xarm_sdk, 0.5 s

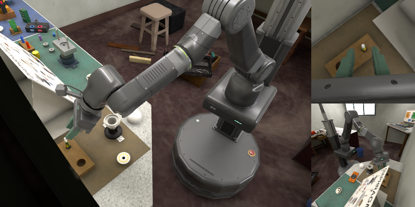R 746 -317 108, 43 -37 -83, -65 -76 0, 29. Camera 936 111 705, -56 -37 -74, -61 79 7
arm.set_servo_cartesian([746.4, -316.6, 107.7, 180.0, -34.3, -40.5])
arm.set_gripper_position(228)

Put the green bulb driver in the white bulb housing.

arm.set_servo_cartesian([753.2, -321.2, 97.7, 179.9, -34.1, -40.2])
